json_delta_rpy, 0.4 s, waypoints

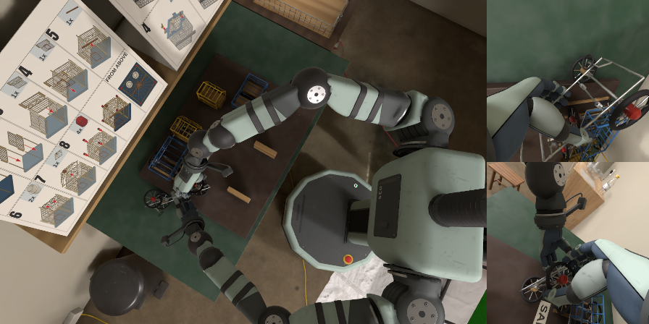R 624 12 145, -11 3 -99, 58 81 -4, 51, tips 13 3 105, 18 65 105, 3 68 105, -11 64 102. L 689 42 75, 62 -79 -5, 2 -5 100, 61, tips 13 0 105, 18 -77 106, 3 -69 106, -10 -72 102. Base. Camera 464 90 1099, 3 -18 -98, -99 -16 0

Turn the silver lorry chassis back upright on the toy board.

{"right": {"position": {"x": -0.5, "y": 0.4, "z": -2.8}, "rotation": {"roll": -0.4, "pitch": 0.0, "yaw": 0.0}, "grip": 0.45, "thumb": {"thumb_x": -0.3, "thumb_y": 8.7, "thumb_z": 0.1}, "index": {"index_x": -0.3, "index_y": -5.2, "index_z": -0.7}, "middle": {"middle_x": 0.1, "middle_y": -1.1, "middle_z": -0.1}, "ring": {"ring_x": 0.1, "ring_y": -1.3, "ring_z": -0.3}}, "left": {"position": {"x": -0.1, "y": 0.2, "z": 0.2}, "grip": 0.57, "thumb": {"thumb_x": -0.4, "thumb_y": -14.0, "thumb_z": 1.0}, "index": {"index_x": -0.4, "index_y": 7.1, "index_z": 0.2}, "middle": {"middle_x": 0.5, "middle_y": 4.7, "middle_z": 0.0}, "ring": {"ring_x": 0.2, "ring_y": 2.7, "ring_z": 0.0}}, "base": {"forward": 0.1, "left": 0.1, "turn_left": 0.0}}
